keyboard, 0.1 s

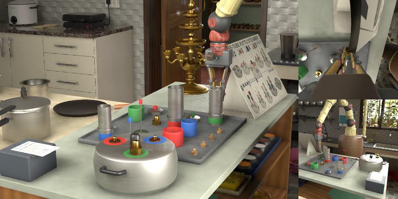R 249 479 1789, 0 100 0, 90 0 -43, 16. Base. Camera 571, 0 26 96, 100 1 0

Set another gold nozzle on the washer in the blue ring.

> a5 r23 s3 q3 x6
